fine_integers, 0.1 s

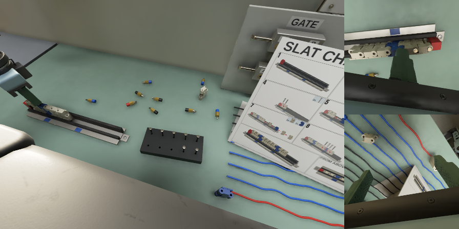R 337 -575 156, 1 1 -100, -86 51 0, 110. L 356 527 77, 0 -1 -100, 34 94 -1, 0. Base. Head 17 54. Camera 189 21 435, 56 17 -81, 30 -95 0
33708,-57473,15601,-15474,27205,59,11000,35555,52682,7656,5358,30926,-101,0,0,0,0,3016,9494

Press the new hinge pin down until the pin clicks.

33739,-57431,15632,-15475,27209,55,11000,35559,52683,6456,5370,30957,-122,11,-2,2,-1,3011,9468
